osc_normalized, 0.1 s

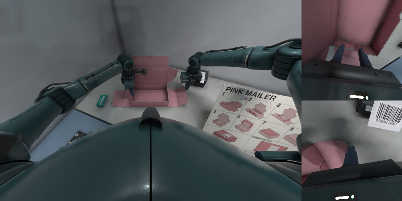R 546 -242 64, 3 -7 -100, 1 -100 7, 0. L 513 115 74, 3 -1 -100, -100 -2 -3, 44. Base. Head 0 56. Camera 97 -1 570, 56 0 -83, 0 -100 0

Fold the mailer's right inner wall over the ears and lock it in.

[-0.002, 0.060, 0.024, 0.002, -0.033, 0.000, 1.00, 0.000, 0.000, 0.000, 0.000, 0.000, 0.000, 0.21, 0.000, 0.000, 0.000, 0.000, 0.000]
